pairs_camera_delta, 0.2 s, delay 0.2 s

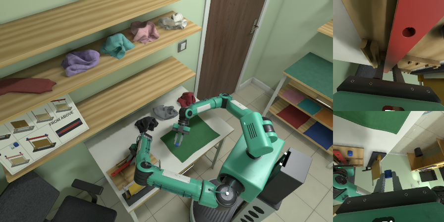R 71 211 1415, -27 96 -4, 94 25 -22, 20. L -252 353 1491, -54 80 25, 65 59 -48, 24. Base. Camera 1405, -1 -63 -77

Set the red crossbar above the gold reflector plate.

R: position x=+0 y=+0 z=+0 grip=-20 | L: position x=+0 y=-6 z=-7 grip=-23 | base forward=+0 left=+0 turn_left=+0.0
